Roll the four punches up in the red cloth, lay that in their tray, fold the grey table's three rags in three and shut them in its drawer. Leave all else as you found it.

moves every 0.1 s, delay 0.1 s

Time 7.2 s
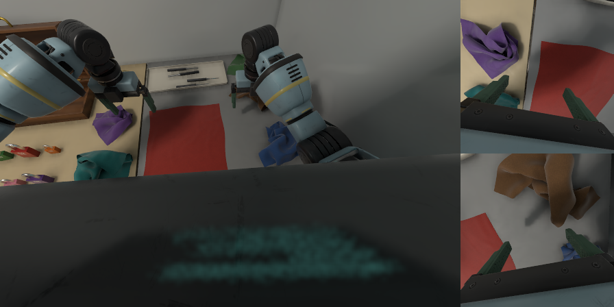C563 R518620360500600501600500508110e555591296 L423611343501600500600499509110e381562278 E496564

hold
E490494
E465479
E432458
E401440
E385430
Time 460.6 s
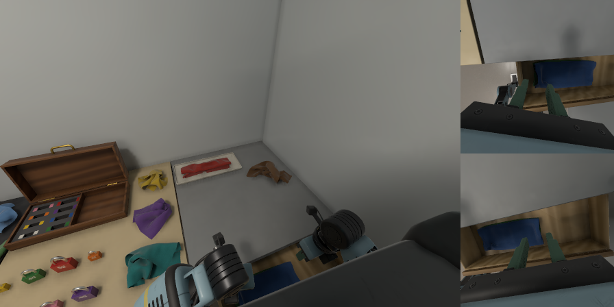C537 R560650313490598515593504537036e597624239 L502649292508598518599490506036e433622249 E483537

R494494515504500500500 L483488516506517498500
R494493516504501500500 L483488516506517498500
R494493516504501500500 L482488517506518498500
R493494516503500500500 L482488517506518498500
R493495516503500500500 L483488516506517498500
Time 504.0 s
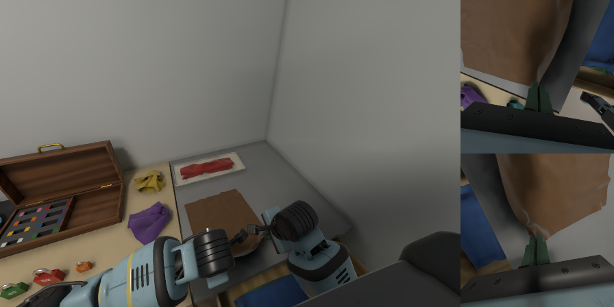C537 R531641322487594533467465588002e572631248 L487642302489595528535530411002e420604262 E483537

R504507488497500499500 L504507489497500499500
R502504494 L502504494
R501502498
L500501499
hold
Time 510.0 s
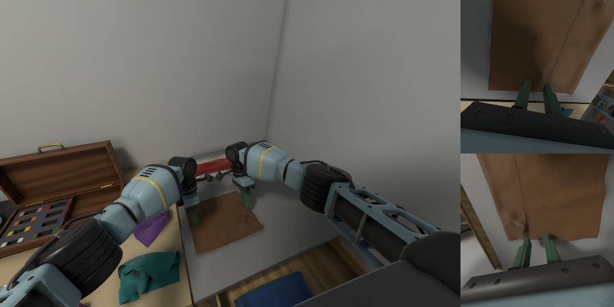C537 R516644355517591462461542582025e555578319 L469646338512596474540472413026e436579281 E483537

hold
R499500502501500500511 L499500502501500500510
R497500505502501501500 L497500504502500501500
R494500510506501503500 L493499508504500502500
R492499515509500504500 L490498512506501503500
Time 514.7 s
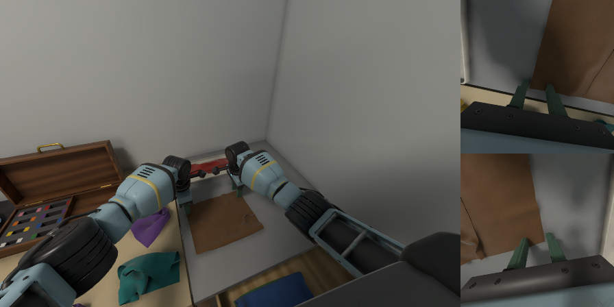C537 R507648374500600500460500592036e549594310 L457649353500600500540500408036e435578281 E483537

hold
R500501500 L501501500
R500502500 L500502500
R500503500 L500503500
R500503500 L500504500
R500503500 L501504500
R500504500 L500504500
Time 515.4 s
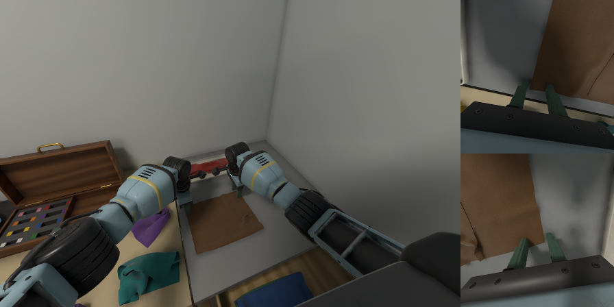C537 R507649374500600500460500592036e549594310 L458650353500600500540500408036e435578281 E483537

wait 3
R500504500
hold
hold
R500504500500500501497 L500504500500500500497
R500504499 L501504500
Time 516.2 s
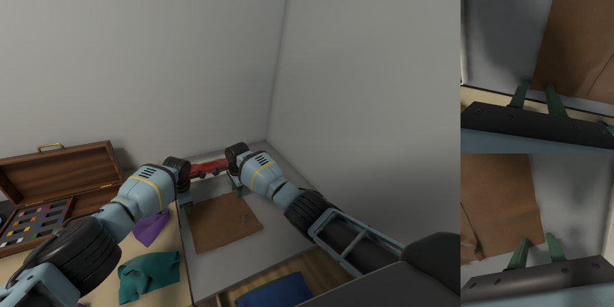C537 R506649375500600500460500592036e548593310 L457650354501600500540500408036e436578281 E483537

R501503499 L501503499500500500497
R501503499500500500497
L500503499501500500497
R501503499500501500497
R501503498 L500503498500500501497
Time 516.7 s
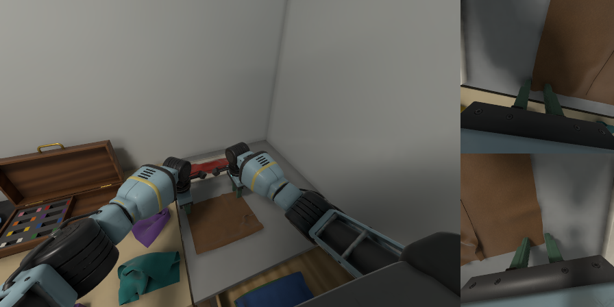C537 R507649374500600500460500591028e549594310 L458650353501600500540500408027e435579281 E483537

R501504498500500500497 L500504498
R501504498 L500504498500500500497
R501503499500500500497
R501504498 L500504499500500500497
R501504499500500500497 L500504498
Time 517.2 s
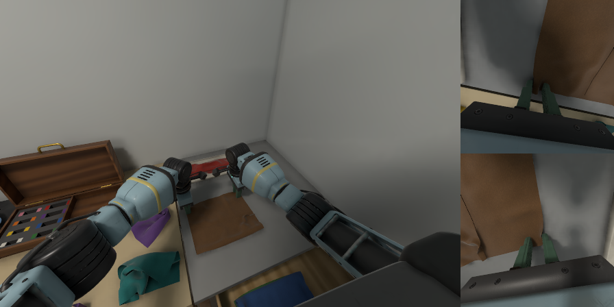C537 R507649373500600500460500592021e550595309 L458650352501600500540500408018e434579281 E483537

R501504498 L500504498500499500497
R501503499500500500497
R501504498 L500504499500500500497
R501504499500500500497 L500504498
R502504498 L500504498500500501497
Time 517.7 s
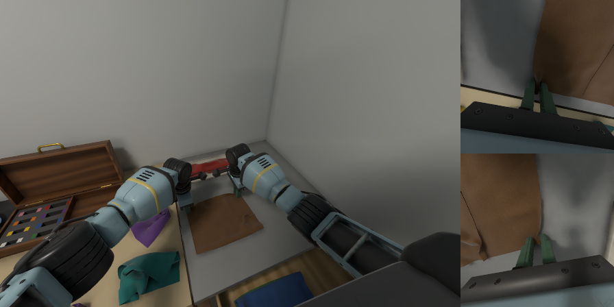C537 R507649372500600500460500591013e551596309 L459650352501600500540500408012e432580280 E483537

R502504498500500500497 L500503498
L500504498
R501504499500501500497 L500504498
R502504498 L500504498
R502504498500500500497 L500504498
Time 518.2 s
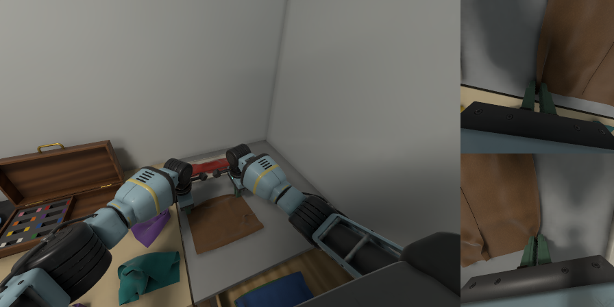C537 R507649372500600501460499592005e551597308 L459650351500600501540501408010e431580280 E483537

L500504498
L500504498
hold
hold
R501503499499500500504 L500504499499500500497
hold
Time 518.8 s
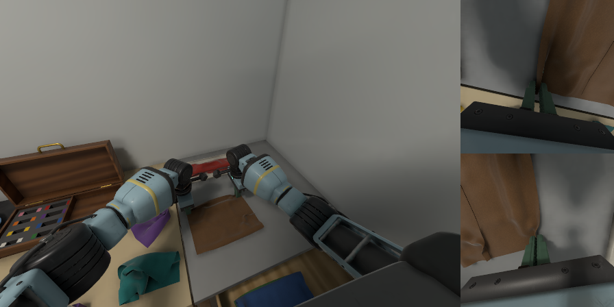C537 R508649371500600501460499592003e552597308 L459650351500600501540501408010e431581280 E483537

L500504499
hold
L500504499500500500497
hold
hold
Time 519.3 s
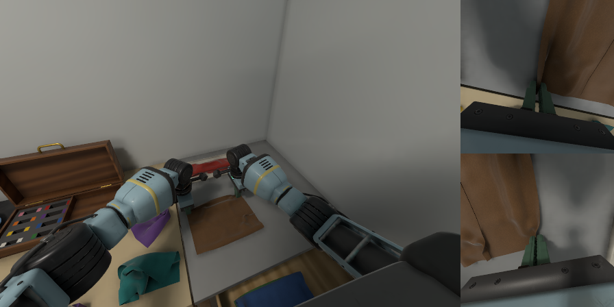C537 R508649371500600501460499592003e552597308 L459650350500600500540500408008e431581280 E483537

hold
R501503500500500500500 L500503499500500500500
R501502499 L500502499
R502499498501499501500 L501500498502499501500
R502496497503498501500 L501497497503499502500
R502493497504498501500 L501494496503499502500
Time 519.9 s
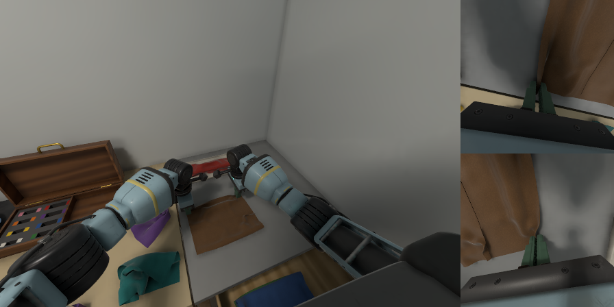C537 R508648371499600501459499591003e553598307 L459650350500600502541502409008e429581279 E483537

R502492497504498502500 L501491496503498502500
R502493497503498502500 L501492496503498501500
R501495497502498501500 L502494496503499501500
R501496498501499501500 L501497497502499501500
R500499499501500501500 L501499499
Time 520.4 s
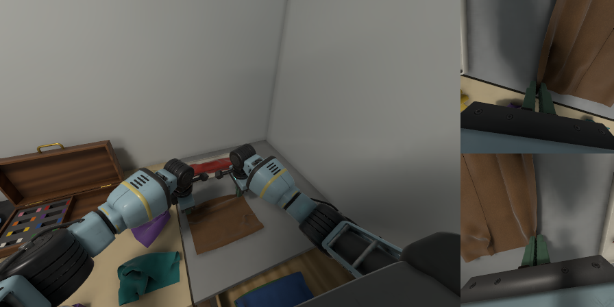C537 R509644369497600508456492589003e558601305 L460646348497600508543508410008e423582277 E483537

R500500500 L500500500
hold
hold
hold
R500500499 L500499499501500501500
R501498498501499500500 L501498498502500501500
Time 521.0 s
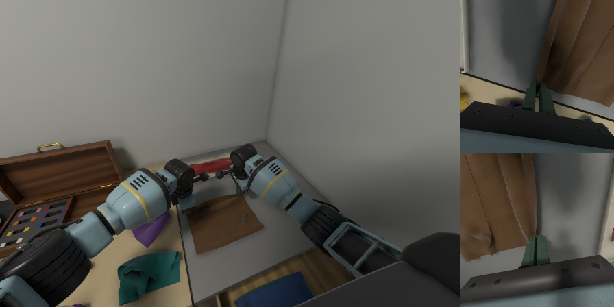C537 R509644369496600509456490589003e559602305 L460645348496600508543509410008e423582277 E483537

R502495496503499501500 L502495496503500501500
R502493494504500502500 L502493494504500502500
R503491493505500503500 L504491493505501503500
R504491492506500503500 L504490491506500503500
R505491491506500503500 L505491490506500503500
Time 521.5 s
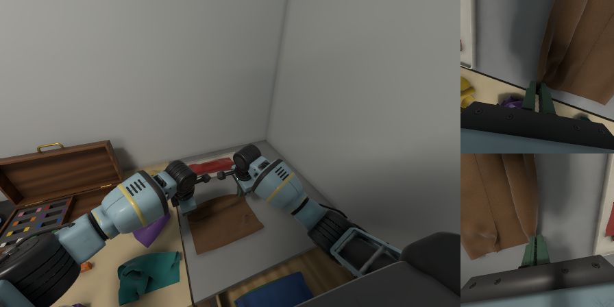C537 R510640366492598516456483588003e564604303 L461641345492598516542518411008e418583276 E483537

R505492490506500503500 L505492490506500503500
R505494490506500504500 L505493489507500503500
R505495489506499504500 L505494488507500503500
R506495489507500503500 L506496488507500503500
R506495489507500503500 L506496488506500504500
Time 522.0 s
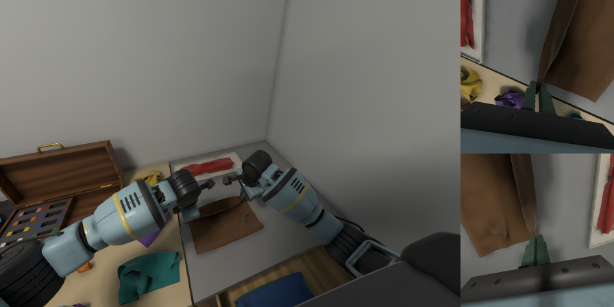C537 R513636361486595527457469585003e573609297 L464637339487595529541531414008e413584273 E483537

R506497488507500504500 L506497487506500504500e496500497
R506498488506500504500 L506498487507500503500e496500497
R506499488506500503500 L506499487507500503500
R506500488507500503500 L506501487506500503500
R506501488507500503500 L506501488506500503500
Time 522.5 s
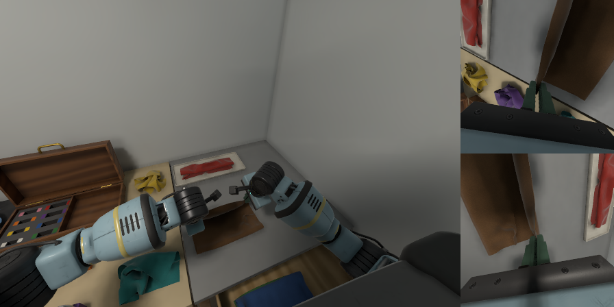C537 R516635354480590539459456580003e582614289 L467636333481590540539545419008e411585271 E483537

R506502488506500504500 L506502488506500504500
R506503488506500504500 L506504487507500504500
R506504488506500503500 L506505487507500503500
R506505489506500503500 L505505488506500503500
R505505489506500503500 L505506489506500503500
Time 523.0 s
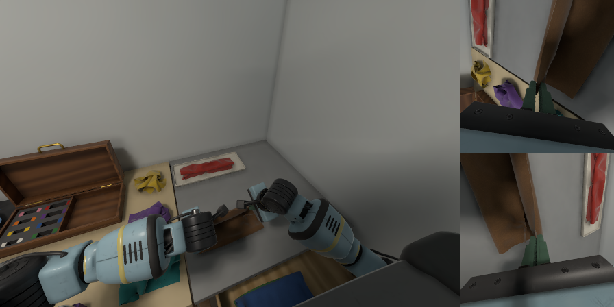C537 R519636348475583549462445574003e591617279 L470637326476582551536557426008e411588270 E483537

R505506490507500503500 L506508489506500503500
R505507490506500503500 L506508490506500503500
R505509490506500503500 L505509491506500503500
R505509491506500503500 L504509491505500503500
R504509492505500503500e508503479 L503510491505500502500
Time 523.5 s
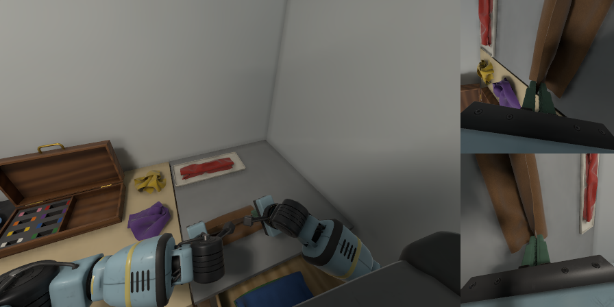C537 R522640343470576558466434567003e599618269 L473642321471575560532566433008e414592268 E483537

R504508493504500502500 L503508493504500502500
R502506495503500501500 L502506495503500501500
R501504498502500501500 L501504498502500501500
R500502499
hold
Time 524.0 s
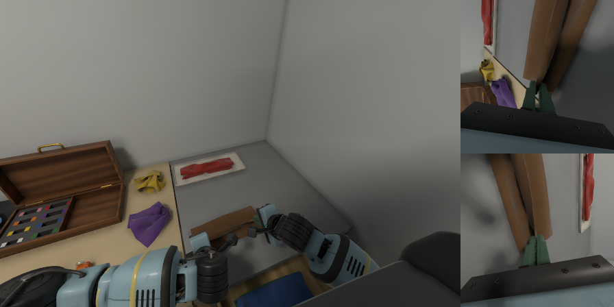C537 R523643340468571563468430563003e602619261 L474645318469570564530571437008e415596267 E483537

hold
hold
R500500500500500500521 L501500499500500500516
R501499500
R501499498 L501499498
R501499497 L501498498
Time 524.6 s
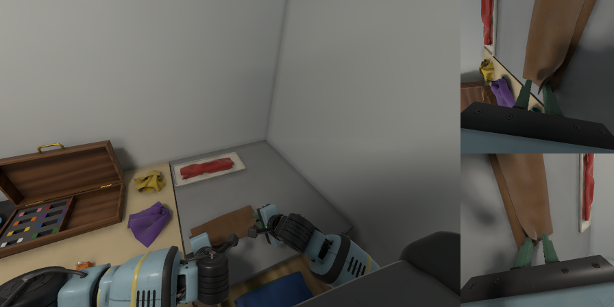C537 R524643340468571563468430563024e602619261 L475645318469570564530571437024e416596267 E483537

R502498497 L501498497499500500500
R503498497 L502498496
R503498495500501500500 L503498495499500499500
R503498493 L503499494
R504499491499500500500 L503499491499500500500
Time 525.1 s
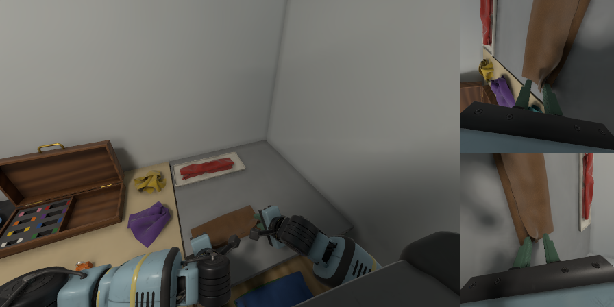C537 R525642338468571563468429563024e603619259 L476644316470571563531570436024e416596267 E483537

R506500489498500499500 L505499489498500500500
R506499488 L506499488498500499500e503501501
R506499488498500499500 L506499488498500499500e503501501
R506499489498500499500 L506499488498500499500e503502500
R505499490 L505499489
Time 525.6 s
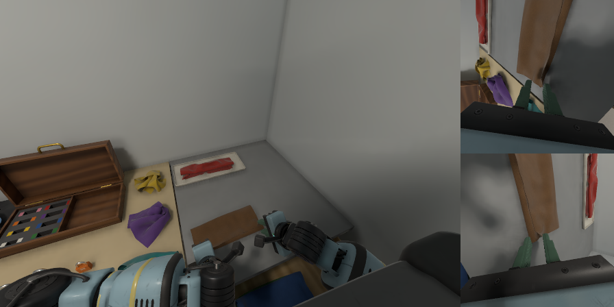C537 R528641332469573561467432565024e607617256 L479643310471574561532568434024e417597267 E483537

R503500492499500500500 L504500493
R502500496 L502501496
L501500498499500500500
L500500499
hold
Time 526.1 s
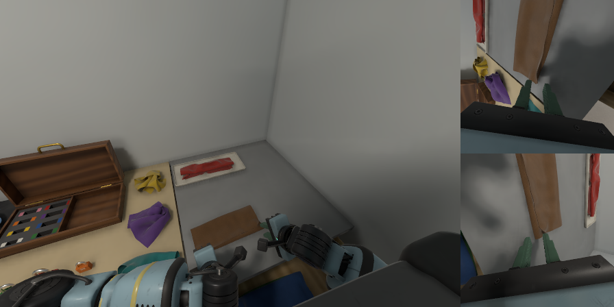C537 R529641329470574560467433566024e609616254 L480643307471575560532567433024e418598266 E483537

hold
R500496500e503494505 L500496501501500500500e500504493
R499486502501500500500e509480513 L500486503502500500500e502508479
R499477503502500500500e512468517 L500477503502500500500e505505468
R500477502e511463515 L499477502e508501464
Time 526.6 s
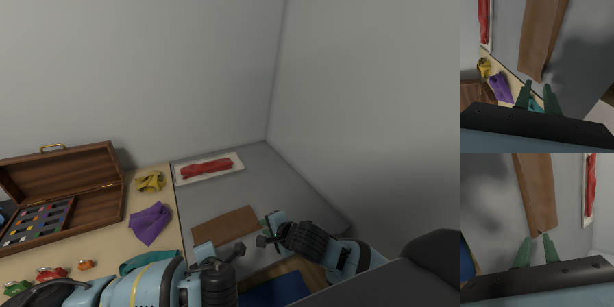C537 R528639332469573561467431565024e610616260 L479641310471573561532568434024e418602265 E483537

R501486498e509468511 L500486499e510504464
R502498496497500499500e507478508 L501498496498500500500e512514467
R502506496e505490506 L502506495e509516477
R501505498 L500505498499500500500e504510491
L500499501
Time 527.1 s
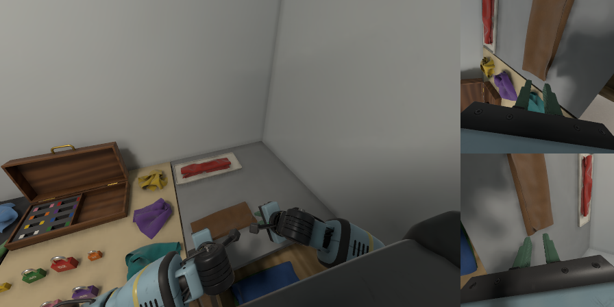C537 R526642340470574560467433567024e611609275 L476644318471575560532566433024e420613258 E483537

hold
R500499501500500500512 L500498500500500500512
L500499500500499499500
R499500501499502501500 L500500501500498499500
R499500503497506502500 L499501502500495497500
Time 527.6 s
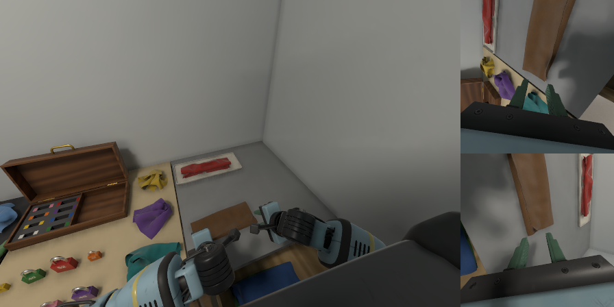C537 R526642340470574560467433567036e612608274 L476644318471575559534566433036e420614257 E483537

R499501504495510502500 L498501504499491494500
R499502506493512503500 L497502505498489492500
R498502506492514504500 L497503505498487492500
R498502506492515504500 L496502506498486492500
R498502506492516504500 L497502506498486491500
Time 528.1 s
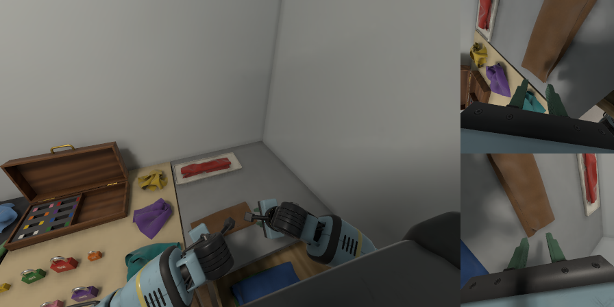C537 R525643343478580556486440579036e605613276 L475645320469580552553559439036e423615256 E483537

R499503507491516504500 L497502506498486491500
R498503506491515504500 L497502506498486491500
R498502506492515503500 L497502506498486491500
R498502506492515503500 L497503506498486491500
R497502506492515504500 L497502506498485491500
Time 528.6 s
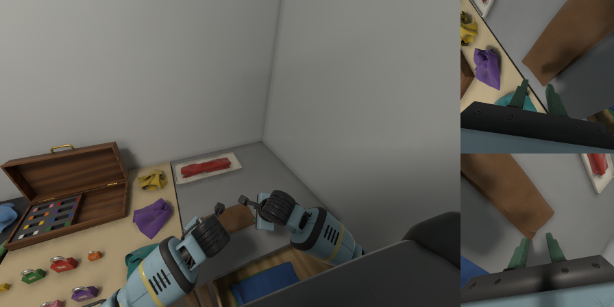C537 R524644346487587548514454587036e594618278 L473646323472587540576546454036e429617255 E483537

R498503505492516504500 L498502506498486491500
R498503506492516504500 L498502506498486491500
R498502506492515504500 L498502506498486492500
R497502506491515504500 L498502506498486492500
R497502505491515504500 L498502506498486491500
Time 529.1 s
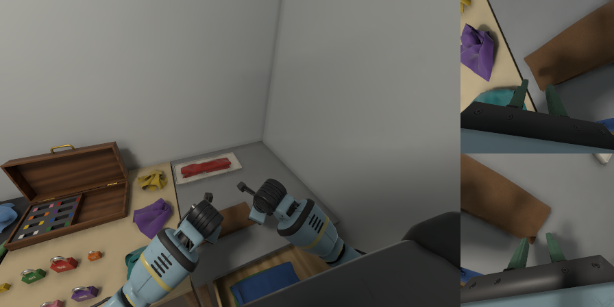C537 R523646349492592537542470585036e584621281 L472648327477593529592531475036e434618255 E483537

R497502505492515503500 L498501506498486491500
R497502506492515503500 L497501506498486491500
R497503505492515504500 L498502506498486491500
R497502505492515504500 L498503507498486491500
R497502505492515504500 L498502507498486491500
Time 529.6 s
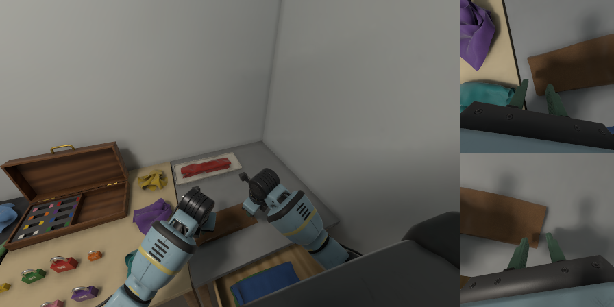C537 R521647352493597524567486573036e574622284 L471649330487597520599514500036e438617256 E483537

R497502506492516504500 L498501507498486491500
R497502506492515504500 L498501506498486491500
R496502505491515504500 L499501507498486491500
R496501505492515504500 L499502507498487492500
R497501505493514503500 L498501506498488493500
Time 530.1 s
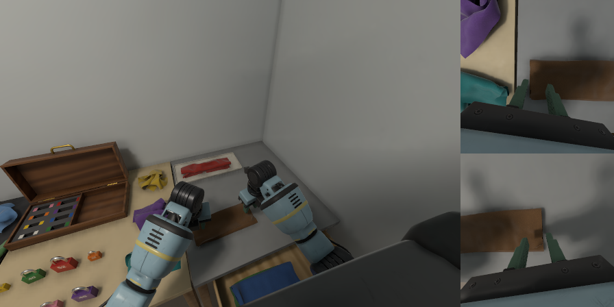C537 R519649355490599510585503552036e565621288 L470650333499599513597498526036e442617257 E483537

R498501504495510502500 L499501504499490494500
R499500503497506501500 L499500503500494496500
R499501501498503501500 L499500501500497498500
L500500501
R500500500
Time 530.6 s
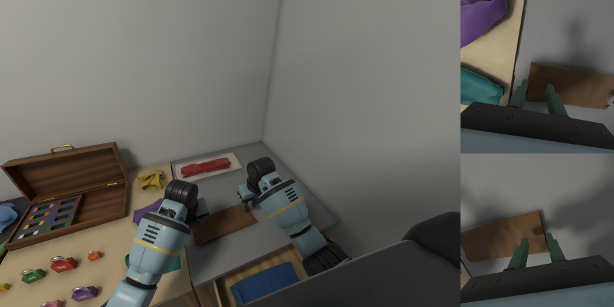C537 R519649356488599504591509539036e560620290 L470650335505599512592491538036e444616258 E483537

L500500500
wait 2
R500501500 L500501500
R501504500 L500504499
R501508500 L500508498
R500510499500499500500 L499510497499499501500e496502498
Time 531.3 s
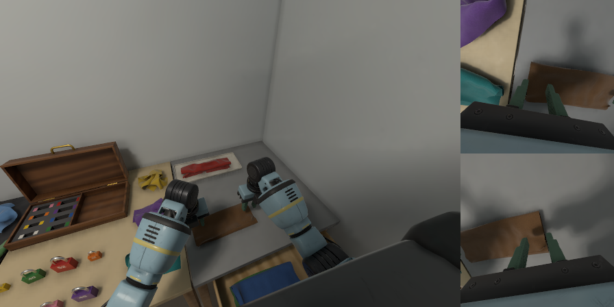C537 R519650356488599505591509540036e560620290 L470651335505599512592491538036e444616257 E483537

R500511499 L499511497
R500512499500499499500 L500511498
R500511500 L500510498
R500508500501499500500 L500508498500499500500
R500504500 L500505498
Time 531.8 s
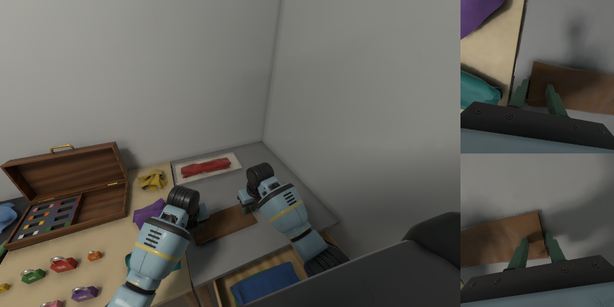C537 R519655356489599504591508541036e561621288 L469656333504599511592492539036e443618256 E483537

R500502500
L500500500
hold
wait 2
L500501500
R499502500 L500502501
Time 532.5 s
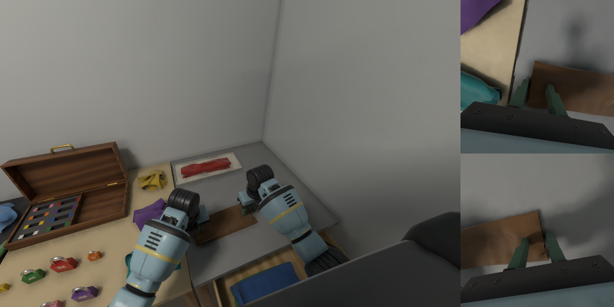C537 R519657356489599505591508542036e561621287 L469658333504599511591492540036e443618255 E483537

R499503500 L500504501
R500504500 L500504501
R500503500 L500503500
R500503500 L501503500
R500504500 L501504500
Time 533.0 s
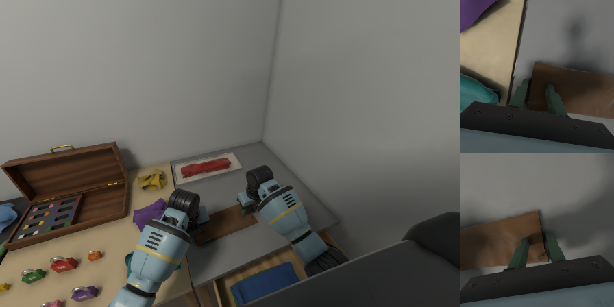C537 R519658356489599505591508542035e561621287 L469659333504599511591492540036e443618255 E483537

L501505500
hold
hold
R499504500499500501497 L501505500500500499497
R499503500 L501504500
R497502499499500501497 L502503501
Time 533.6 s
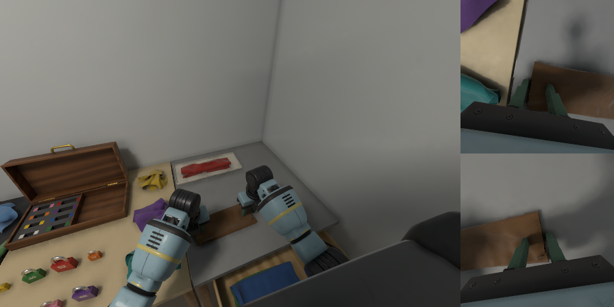C537 R519658357489599505591507541033e561621288 L469659334503599511591493540036e443618256 E483537

L503503501500500499497
R496502498500500501497 L504502501
R496502498 L504502502501500499497
R496502498499500501497
L503502501500500499497
